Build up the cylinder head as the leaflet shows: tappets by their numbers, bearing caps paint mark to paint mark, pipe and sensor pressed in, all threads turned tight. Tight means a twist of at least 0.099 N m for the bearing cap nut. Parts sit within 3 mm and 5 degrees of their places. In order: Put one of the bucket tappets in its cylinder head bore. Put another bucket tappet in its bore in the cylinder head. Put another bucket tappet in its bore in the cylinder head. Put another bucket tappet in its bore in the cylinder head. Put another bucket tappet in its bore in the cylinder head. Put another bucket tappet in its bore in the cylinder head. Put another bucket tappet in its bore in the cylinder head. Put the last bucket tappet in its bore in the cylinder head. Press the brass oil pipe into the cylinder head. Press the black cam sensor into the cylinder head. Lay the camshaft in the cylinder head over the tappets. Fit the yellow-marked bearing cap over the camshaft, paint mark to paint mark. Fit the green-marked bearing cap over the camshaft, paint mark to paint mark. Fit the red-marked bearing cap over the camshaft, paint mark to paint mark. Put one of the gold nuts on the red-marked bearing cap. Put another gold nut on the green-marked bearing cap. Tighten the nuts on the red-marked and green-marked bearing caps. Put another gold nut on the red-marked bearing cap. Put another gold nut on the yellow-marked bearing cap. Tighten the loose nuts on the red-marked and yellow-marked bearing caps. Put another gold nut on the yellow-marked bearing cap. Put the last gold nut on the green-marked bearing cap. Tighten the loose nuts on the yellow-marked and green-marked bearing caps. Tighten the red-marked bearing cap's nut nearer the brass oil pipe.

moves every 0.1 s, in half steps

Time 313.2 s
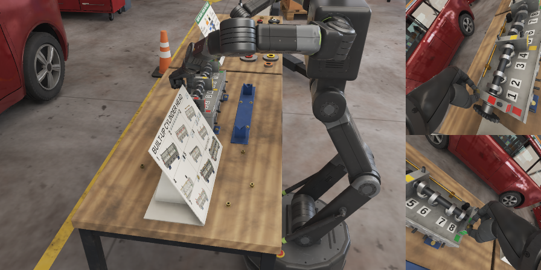C533 R513671675500600500402500520001t515535624i517558625m506545563r490543556l478541551e598601717 L480671581500600499561499421001t515465624i516442624m507455562r490458556l478458551e523587498

R503496497500552500500 L500496500502550501500e502550478
R501498496501554498500 L500498500500554500500t502484494r500499499e500580477
R500498497501562498500 L503498500500562500500e499588492
R501498498501568498500t506516494i501486495 L503496500502568501500e499588504
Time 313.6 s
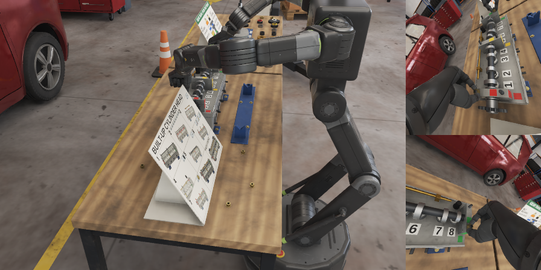C533 R513671675500600500418500557001t515535624i517558625m506545563r490543556l478541551e589602714 L480671581500600499525499403001t516465624i516442624m507455562r490457556l478458551e523601495

R501498498501574498500 L503498500501574498500e496578525
R501498498501588498500 L503498500501588498500
R501498498501600498500 L503498500500600500500
R501498498500606497500e425516453 L504498501500606500500
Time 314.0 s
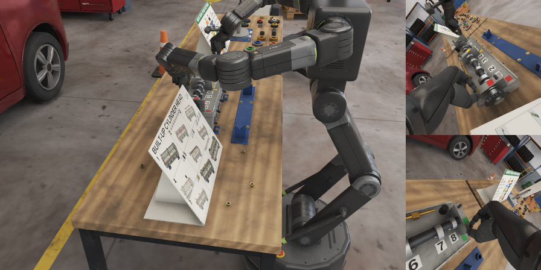C533 R514671674499600500467500595001t517535624i516558625m506545563r490543556l478541551e575605707 L480671581499600500464500407001t517464624i516442624m507455562r490457555l478458551e521613505

R501498498500602497500e432504450 L504498501498602499500
R501498498501588498500e444480458 L506496499498588499500
R501498498501566498500e458472466 L506496499497566500500e492488586
R503496500500536497500 L506496499497536500500
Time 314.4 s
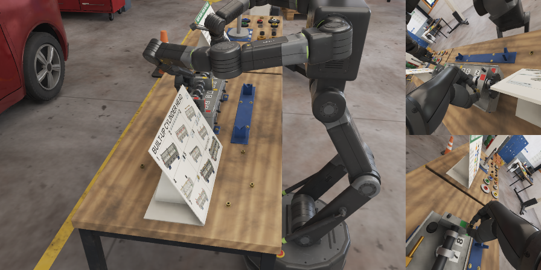C533 R513671674499600500529500596001t517535624i516558625m506545563r490543556l478541551e564602698 L480671582500600501416501445001t517464624i516442624m507455562r490457555l478458551e518612525

hold
Rt502516494
Lt499485495
hold
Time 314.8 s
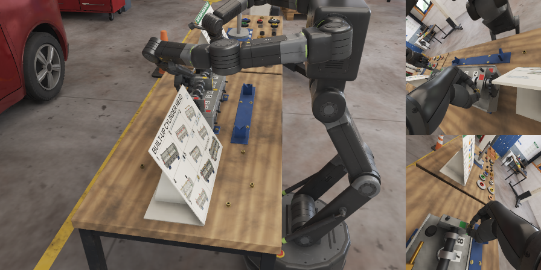C533 R513671674500600500534500594001t517535624i516558625m506545563r490543556l478541551e563602698 L480671582500600501413500450001t517464624i516442624m507455562r490457555l478458551e518612528

Rt502515495i502487495 Lt499486495i502512496
R503496500500498500500t501507498i501494498e498492499 Lt500494498i501505498
R503496500500496500500t500499500i500501500e497486497 L504498498500496500500t501500500i500499500
R503498500500466500500 L503498500500466500500t501501500i500499500
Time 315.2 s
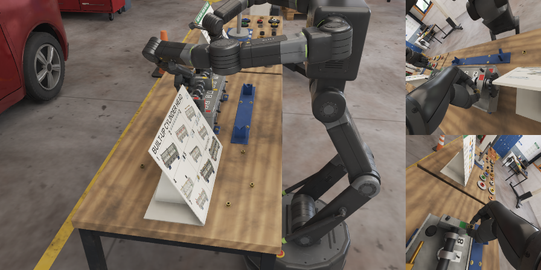C533 R513671674499600500533500594003t516534624i516559625m506545563r490543556l478541551e563600698 L480671582500600500414500449003t516466624i516441624m507455562r490457555l478458551e517612527

R503498500500426497500t501499500i500502500e526470521 L501498498500424500500i500499500e507502408
R504498498500402497500t501499500i500502500 L503498497500400500500
R503496497500396500500 L504498495500396500500
R504498498500398500500 L504498495502400501500e524486404
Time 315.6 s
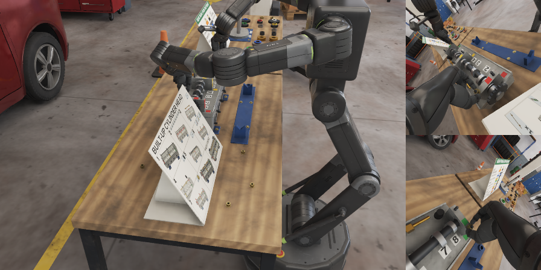C533 R513671674500600500470500595006t517532625i516561625m506545563r490543556l478541551e572596705 L480671582500600499461499408005t516467624i516440625m507455562r490457555l478458551e520612506

R503498500500406500500 L501498498502406501500e522468425
R502498501500414500500t499499500m500499503r500498502l500499501 L500498500502414501500e515454450
R500498500499426502500i500501500m500498504r500498504l500500503 L500498500502426501500
R501500498500436500500t498499500m500499503r500499504l500499503 L501500498503436500500i500501500e504454485
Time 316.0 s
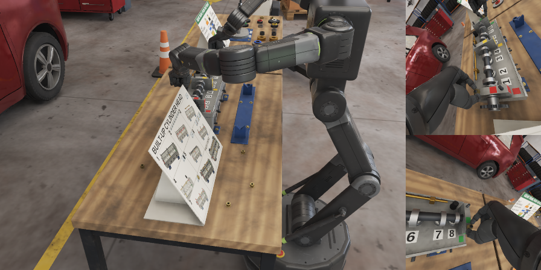C533 R513671674500600500423500564006t517532625i516561625m506544564r490542557l478541552e586595712 L480671581500600499517499402005t517467624i516440625m507455562r490457555l478458551e524603494

R501496498500440500500i499501500m500498504r500499503l501497503 L501496498503438500500
R500496500499442502500m500498504r500500502l501498503 L503498497500440500500t501498499e498450509
R502498501499444502500m500500506r500500502l501499503 L504498498500442500500
R503500500499444502500m500502504r500500502 L503498500500444500500
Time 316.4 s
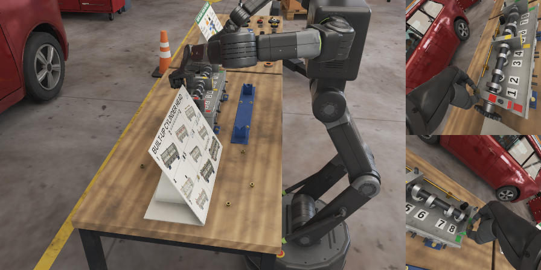C533 R513671674500600500402500519006t515531625i515563625m506542570r490541561l479539556e596596716 L480671581500600499562500422005t517467624i516439625m507455562r490457555l478458551e524594495

R501498498500444500500m500502503r500500502l500500502 L501498498500442500500
R501498498500444500500m500501502r500500502l500500502 L500498497500442500500i500502499e492504519
R501496498500444500500r500500502e512488502 L500496497502442501500
R501498498500444500500r500500502l500500501 L501496498502442501500
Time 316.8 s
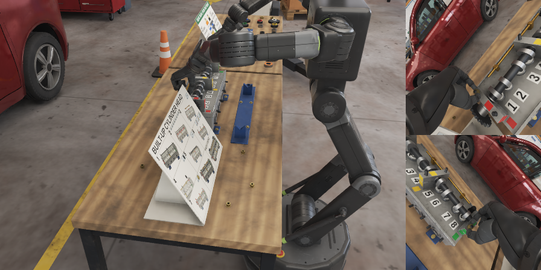C533 R513671674501600500402501478007t515531625i515563625m507544574r490541564l479539559e600595717 L480671581500600500589500454004t517467623i516440624m507455562r490457555l478458551e522595498

R500496497502442501500e497504500 L501498498500442500500
R501498498502442501500r500499501e494522501 L501498498500442500500
R501498498500442500500e493534502 L501498498500442500500t500498500i500502500
R503498497500440500500 L501500498500440500500
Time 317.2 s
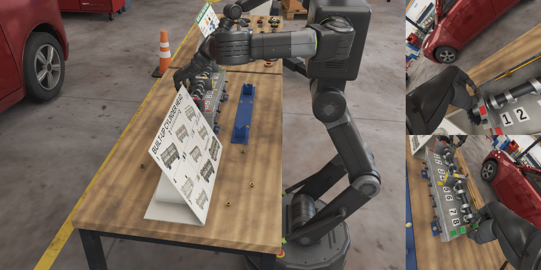C533 R513671674501600501420501440007t515531625i515563625m507544574r490540566l478539559e599598717 L480671581500600500600500495005t516468624i516440624m507455562r490457555l478458551e520597506

R503496497499428502500 L503500497498430499500
R501496496499414502500 L503500497498416499500t501496499
R502498494500402500500e435536479 L503500497500404500500e491518585
R501498496500396500500 L503500497500398500500
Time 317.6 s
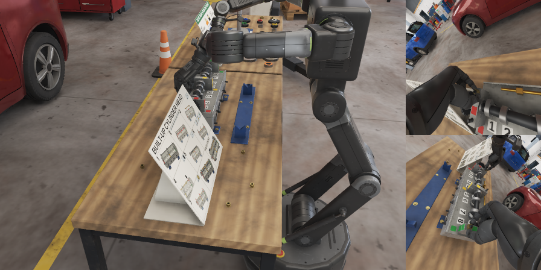C533 R513671674500600500460500408007t515531625i515563625m507544574r490540566l478539559e590604714 L480671581500600500589500545004t517467624i516441625m507455562r490457555l478458551e517600520

R503500497500396500500 L503498497498396499500
R504498495500394500500e410506453 L504498498500394497500e503530582
R504498495503406500500 L504498498501404498500
R503496497503422500500 L504498498500422500500e506504559
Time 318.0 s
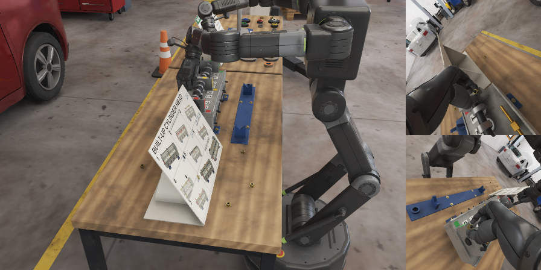C533 R513671674500600499542499409007t515531625i515563625m507544574r490540566l478539559e573606705 L480671581500600500526500597004t516467624i516440625m507455562r490457555l478458551e517606535

R504496498503448500500e459492472 L505500497498450499500t501497499i500502499
R503496500503478500500 L504496498500478500500
hold
L503498497
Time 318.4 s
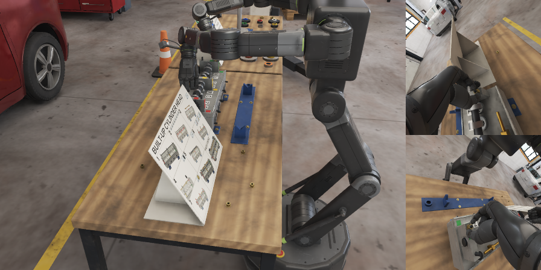C533 R513671674500600499562499421007t515531625i515563625m507544574r490540566l478539559e568605702 L481671581500600500503500600004t518467624i516440625m507455562r490457555l478458551e518606540

L501498496500502500500i500503499
hold
R503498497500498500500 L501498498500508500500
R503498497500494500500 L500498497500540500500i500503499
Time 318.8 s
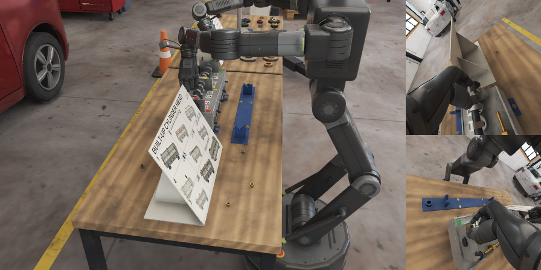C533 R513671674500600500562499422007t515531625i515563625m507544574r490540566l478539559e568605702 L481671581501600500505500600004t518467624i516440624m507455562r490457555l478458551e518606540

R503498497502490501500 L501498496500570500500t499496499e494474459
R503496497502490501500 L503498497500572500500
R503496497500492500500 L503498497500556500500i500503499
L503496497502532501500
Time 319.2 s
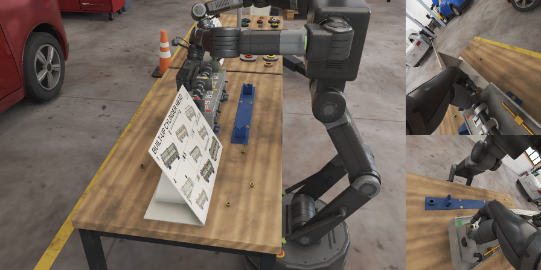C533 R513671674500600500567500426007t515531625i515563625m507544574r490540566l478539559e567605701 L481671581500600499550500587003t517466623i516441624m507455562r490457555l478458551e517602531

hold
L501498498
hold
Rt499504500i500498500 Lt498498500i500500501m499502512r500503510l501503509
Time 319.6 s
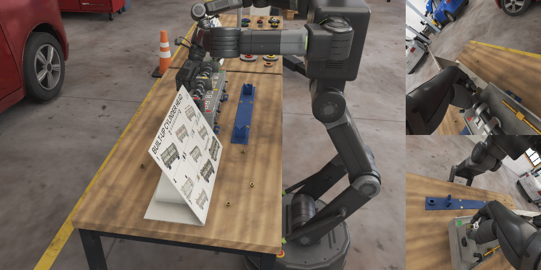C533 R513671674500600500567500426007t515531625i515563625m507544574r490540566l478539559e567606701 L480671581500600500554500584003t517466623i516441624m507455562r490457555l478458551e517601530

Rt500505500i501496500 L503498497500500500500t499493499i501505499m499502510r500502509l501502507
Rt500505500 Lt500487496i502511496m500500504r500501504l501501503
Rt500500499i500496500 Lt501486495i502513495m500500497r500500497l501500498
Ri500496500 Lt501485495i502514495r500500497l501500498
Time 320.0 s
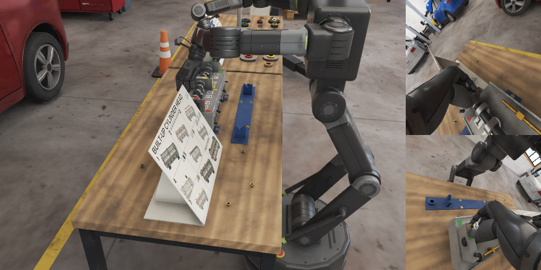C533 R513671674500600500567500426003t515534625i516560625m507544574r490540566l478539559e567606701 L481671581500600500554500584000t516465624i516442624m507457569r490459562l479461556e517601530

Rt500507498i500497499 Lm500500497r500500497l500500498
Rt501514497i501491497m500500498r500501498l500501498 Lm500500497r500500497l500500498
Rt502520494i503486494m500500497r500500497l501501497 Lm500500497l500500498
Ri503485494m500500497r500500497
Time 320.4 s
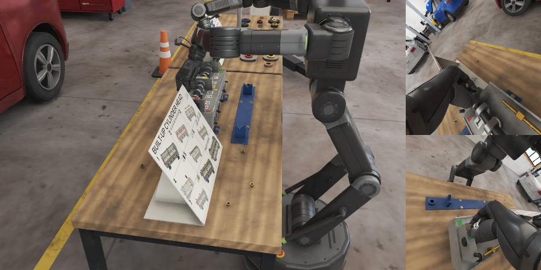C533 R513671674500600500567500426001t515535624i516558625m507544572r490540564l479539557e567606701 L481671581500600500554500584000t516465624i516442624m507457566r490460558l479461553e517601530

Ri503484494m500500497r500500497l501501498 L503498497500502500500t502485495m500499498r500499498l500499498
R503498497500502500500t502518494m500500497r500500497l500500498
R503498497500506500500i502485494m500500497r500500497l500500498 L501498496500504500500
R503496497500516500500m500500497r500500497l500500498 L500498497500514500500m500499499r499499499l500499499
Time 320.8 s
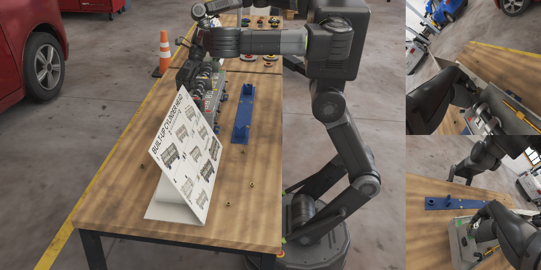C533 R513671674500600500566500425000t515536624i517558625m507544568r490540560l479540554e567606701 L481671581500600500556500583001t517465624i516442624m507456564r490459557l479460551e517601530

R503498497500550500500 L500498497500544500500e500482472
R501498496502586501500m500500497r500501497l500501498 L500498497502574501500
R500496497500604500500e579494548 L500498497502588501500
R501498498500608500500t504518493m500500497 L500498497500592500500
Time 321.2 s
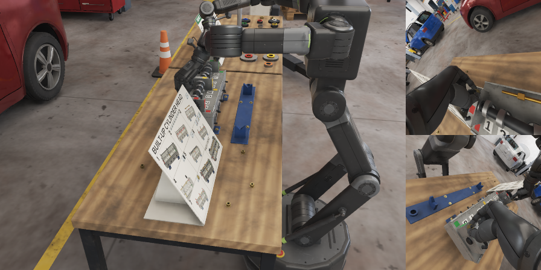C533 R513671674500600500517500402000t513535624i517558625m507544565r491541557l479541552e578605709 L480671581500600500587500549001t517465624i516442624m507455563r490458556l478459551e517597520

R500498497499606502500m500501498r499501499l500501499 L500498497500592500500e512480428
R498496499499604502500e583486534 L501498498502590501500
R501496498499594502500 L501498498503580500500
R500496500499582502500t505518494r500502499e550474517 L500498500501570498500
